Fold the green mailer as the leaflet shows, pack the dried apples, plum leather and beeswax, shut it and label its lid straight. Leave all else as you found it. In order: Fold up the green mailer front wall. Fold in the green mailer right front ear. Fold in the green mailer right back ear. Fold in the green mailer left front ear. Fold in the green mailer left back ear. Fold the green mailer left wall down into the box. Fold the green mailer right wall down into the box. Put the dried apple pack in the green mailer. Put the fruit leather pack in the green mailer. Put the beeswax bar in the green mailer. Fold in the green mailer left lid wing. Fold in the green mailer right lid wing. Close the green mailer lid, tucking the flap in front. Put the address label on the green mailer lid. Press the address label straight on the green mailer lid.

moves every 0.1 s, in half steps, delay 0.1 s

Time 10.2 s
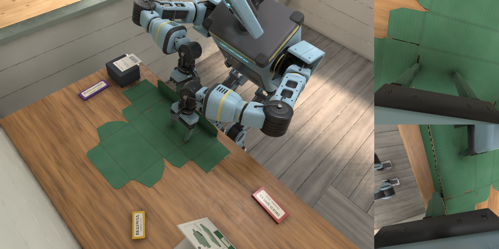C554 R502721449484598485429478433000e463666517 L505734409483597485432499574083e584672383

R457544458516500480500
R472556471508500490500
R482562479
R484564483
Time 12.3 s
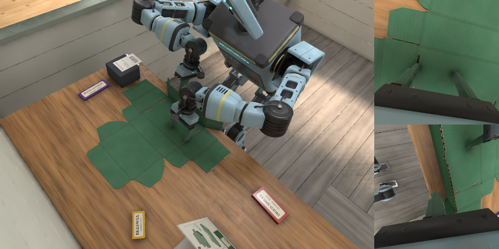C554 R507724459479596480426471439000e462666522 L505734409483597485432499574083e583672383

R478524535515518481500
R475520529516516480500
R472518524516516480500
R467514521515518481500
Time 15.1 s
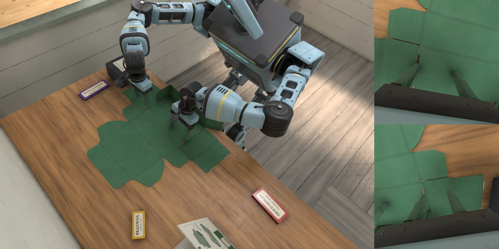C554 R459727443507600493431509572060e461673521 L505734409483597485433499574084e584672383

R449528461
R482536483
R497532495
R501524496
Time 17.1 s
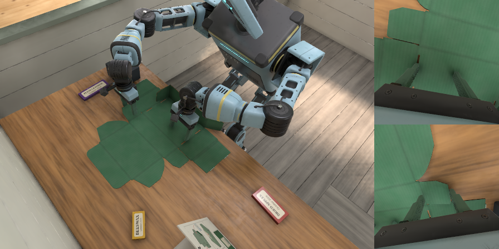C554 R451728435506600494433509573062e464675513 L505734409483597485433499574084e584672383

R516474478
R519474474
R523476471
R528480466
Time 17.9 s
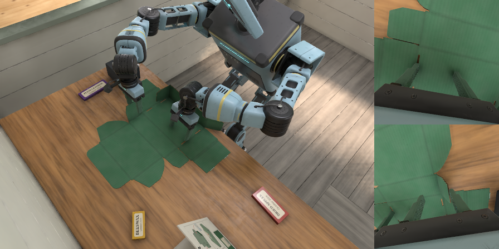C554 R457717428509599490433513573060e467669508 L505734409483597485433499574084e583672383

R440538536480500480500
R462564512480500482490e477546539
R496554480495500495500
R517520462510500508466
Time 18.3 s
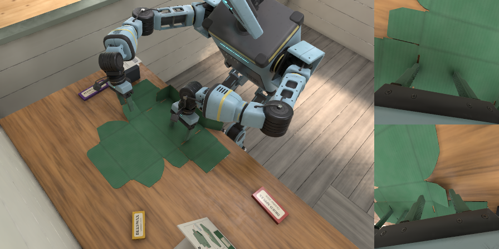C554 R449726433520596479435529570053e462676517 L505734409483597485433499574084e584672383

R524494456518498517500
R519488464524498520463
R511486475528500517500
R509488484529500511500
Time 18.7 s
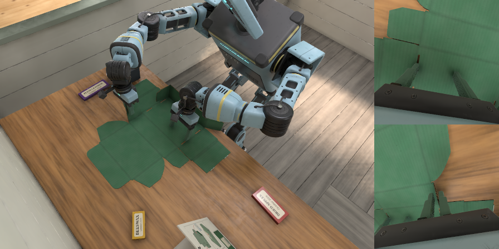C554 R454724425507600496432508573003e471673500 L505734409483597485433499574084e584672383

R502492491519500504500
hold
hold
hold
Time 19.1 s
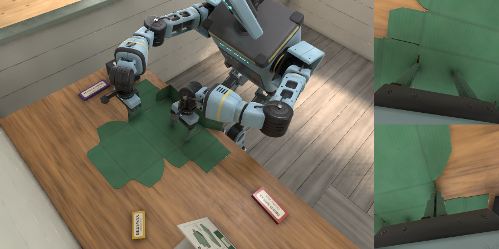C554 R455724424504600504432500573002e476672495 L505734409483597485432499574084e584672383

R505482505498500502505
R515472515495500507500
R525468525491500508500e464464562
R533470534490500510500
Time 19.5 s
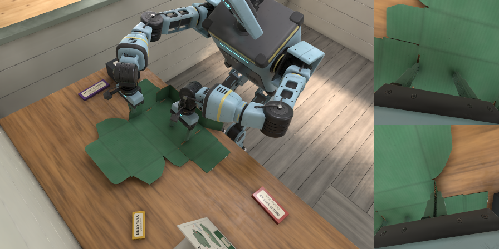C554 R458720427499600499432500574002e470668503 L505734410483597486433499574084e584672382

R543478540488498513500
R549490543486498513500
R552504545488498513500
R551516543488498511500
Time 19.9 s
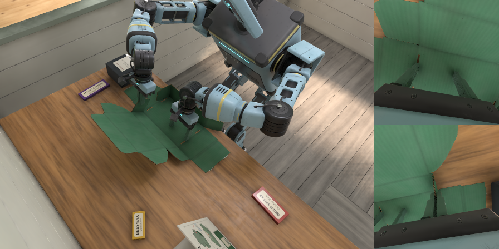C554 R465717435488599489433500574003e464664515 L505734410483598486434499575084e584671383

R547530540492498510500e486500542
R539540531495498507500e491504526
R522554516502498500500e495516507 Le496512501
R504564499507498493500
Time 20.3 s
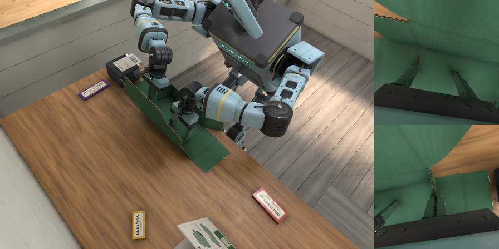C554 R474722443479596480433500574003e461664525 L505734410483597486434499575084e584672382

R494572491509496492500
R487574488507498493500
R487564488505498493500
R490556492505498495500
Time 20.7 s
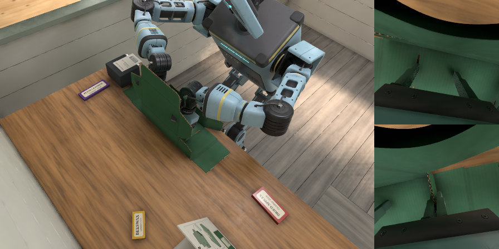C554 R474731443482597484432500574003e461668524 L505734410482597485433499574084e583671383

R492554491
R495540493
hold
hold
R493538493507498493490 L502516498
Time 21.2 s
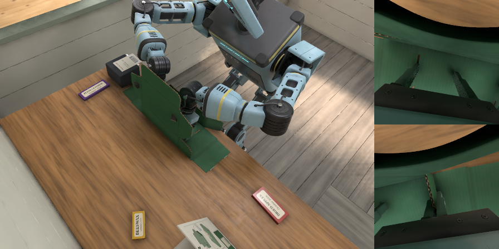C554 R474733442483597484432500574003e461670523 L505734410482597485433499574084e583671383

R495538493508498490500 L500494498503498495500
R495538495508498490500 L500478498
R495538497510500490500 L503466495502500498460
R495538497510500490500 L531476480505500493460
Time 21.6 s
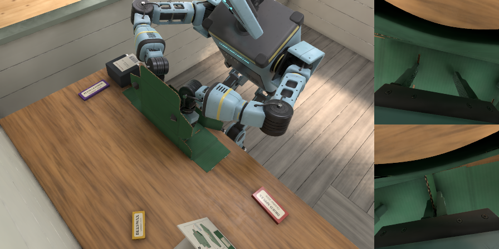C554 R474733442486598486432500573003e461671522 L506732410484598486432499573084e583670383

R495538497512498487500 L558490466510500488460e552490475
R495538497512498487500 L574498461514500487460e567494470
R496538499510500488500 L577500466514500487460
R496538499508500490500 L580504474510500488460
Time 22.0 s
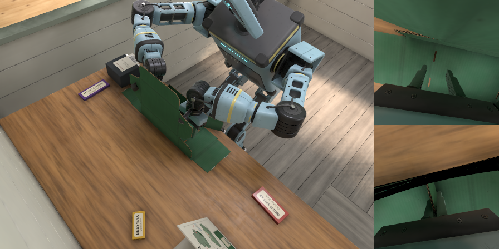C554 R474733442490599490432500573003e461671521 L519728404491599493432499573033e597669377

L582506480508500490500
L583508486508500490500
L586510493506500491500
L590510511e577500489
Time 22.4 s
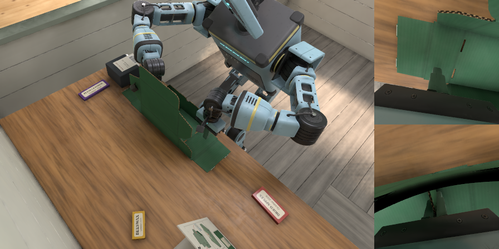C554 R474734442491599491432501573003e461671520 L538728400498600499432500573000e613670373

Re502512489 L593510528e578500493
L585508548e564502495
L572510565e541502500
L538510580e493496504
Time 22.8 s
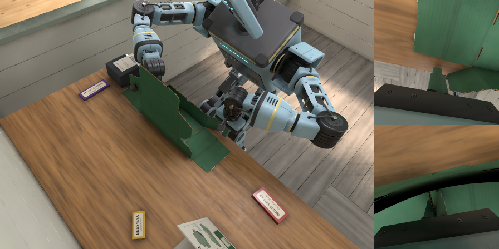C554 R474734442491599491432501573002e461670520 L558730408499600499432500573000e627671372

L501508586
L455506570
L427506541
L428504488
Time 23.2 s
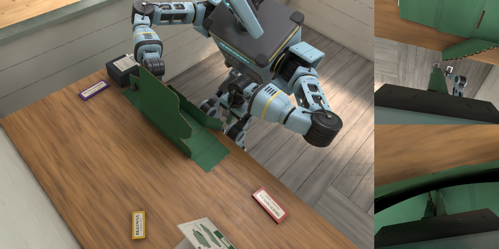C554 R474734442491599491432501573002e461670520 L558731424500600499432500573000e616669373

L445504438502500500500e502502498
L453504409e518502496
L447502407
L429502431
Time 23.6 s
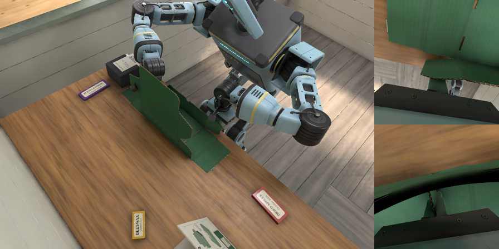C554 R474734442491599492432500573002e461670520 L544731412500600500432500573000e610670373

L413504464502500498500
L411502505507500493500
L415502535513500485500e399502535
L440504559516500480500e409504536
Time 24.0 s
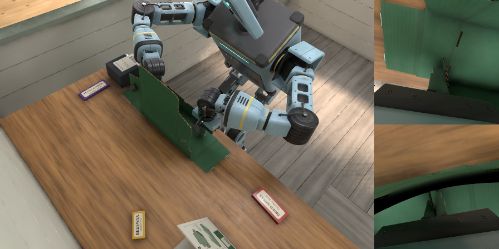C554 R474734442492599491432501574002e461670520 L527731408504600504432500573000e593671378

L465504570517500482500e431504532
L488504564512500489500
L502502551
L506502529
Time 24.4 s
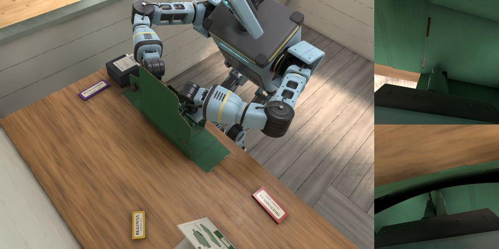C554 R474734442492599491432501573002e461670520 L521731422515598514432500573000e583672383

L501502504
L493504463496500503500
L493502426493500505500
L521492412495498507500
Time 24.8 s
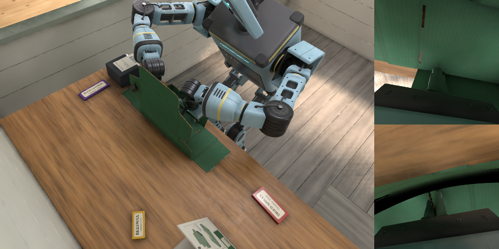C554 R474734442492599491432501573002e461670520 L521731422514598513432500574000e584672382

L549484421497498505500
L539488451498500502500e555490479
Le519490494
hold
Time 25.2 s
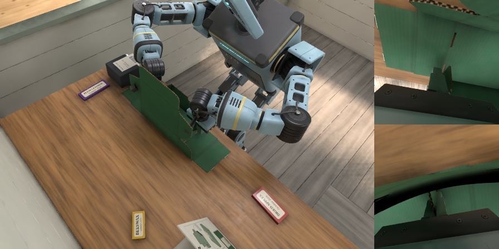C554 R474734442491599492432500573002e461670520 L528728407510599510432499573000e596671377

hold
L497502496
hold
L495504495
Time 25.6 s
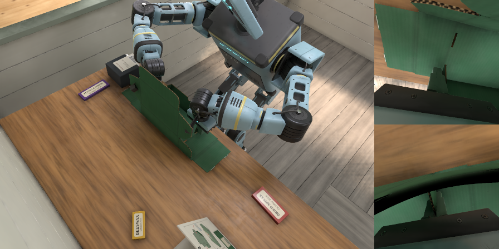C554 R474734442492599491432501573002e461671520 L528728407510599510432500573000e596670377

L495506495
hold
hold
hold
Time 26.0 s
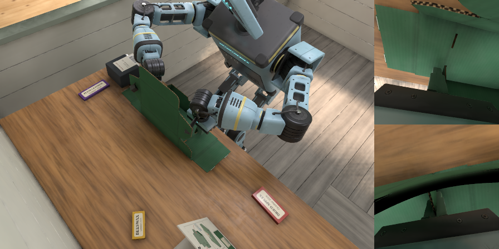C554 R474734442492599491432501573002e461671520 L528729406510599510432500573000e596671377

L528490519490498510500
L562478543480498520500
L569474562485498515500
L555478573495500505500e518476500
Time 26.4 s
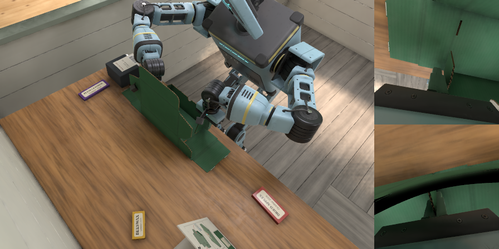C554 R474734442491599491432500573002e461671520 L539724415500600500431500572000e605667375

L513486563500500500500e480478510
L470494545
L450498516
L453502487
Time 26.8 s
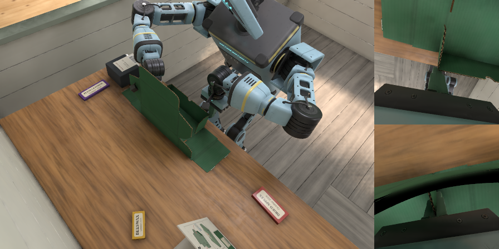C554 R474734442492599491432501573002e461671520 L537722425500600500431500572000e598664378

L492510459
L533518438
L522520414506500511500e586524473
L485520393513500522500e582530480
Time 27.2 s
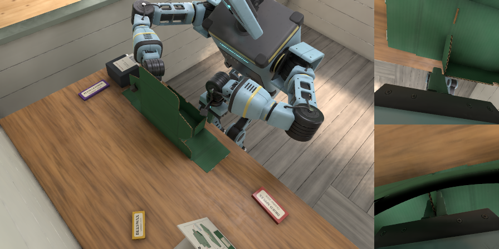C554 R474734442492599492432500573003e461671520 L539724415499600501431499573000e603666376

L463520385518498527500e572540484
L458518384518498527500e555538491
L455518389516498527500e540534494
L449514396516498531500e524530497
